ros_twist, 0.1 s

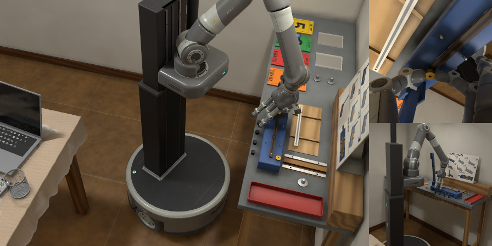R 434 160 71, -16 9 -98, -50 -86 1, 15, tips 0 -21 158, 30 100 174, 0 17 159, -30 107 171. Base. Camera 921 -1196 1495, -40 54 -74, 79 61 2

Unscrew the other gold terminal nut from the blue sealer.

twist: {linear: {x: -0.001, y: -0.006, z: 0.000}, angular: {x: 0.00, y: -0.02, z: -1.21}}
gripper: {position: 0.017}
thumb: {thumb_x: 0.000, thumb_y: -0.010, thumb_z: -0.001}
index: {index_x: 0.000, index_y: 0.000, index_z: 0.000}
middle: {middle_x: 0.000, middle_y: 0.022, middle_z: 0.001}
ring: {ring_x: 0.000, ring_y: 0.000, ring_z: 0.000}
cmd_vel: {linear: {x: 0.000, y: 0.000}, angular: {z: 0.00}}
